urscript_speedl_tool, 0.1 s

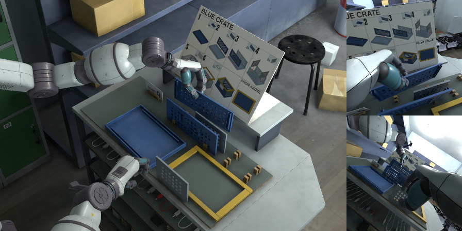R -123 1196 921, 29 86 41, 50 -50 70, 28, tips 21 34 153, 30 82 155, 6 82 155. L 90 1171 1305, 30 91 -30, -73 1 -69, 0, tips 23 -48 153, 30 -69 152, 6 -68 152. Base. Camera 1361, 0 70 71, 100 0 0

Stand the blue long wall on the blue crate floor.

speedl(in_tool([0.000, 0.000, 0.000, 0.00, 0.00, 0.00]), a=5) # right
rq_move(196) # right
set_thumb([0.000, 0.000, 0.000]) # right
set_index([0.000, 0.000, 0.000]) # right
set_middle([0.000, 0.000, 0.000]) # right
speedl(in_tool([0.081, 0.011, -0.176, 0.00, 0.00, 0.00]), a=5) # left
rq_move(255) # left
set_thumb([0.000, 0.000, 0.000]) # left
set_index([0.000, 0.000, 0.000]) # left
set_middle([0.000, 0.000, 0.000]) # left
set_base([0.000, 0.000, 0.00])
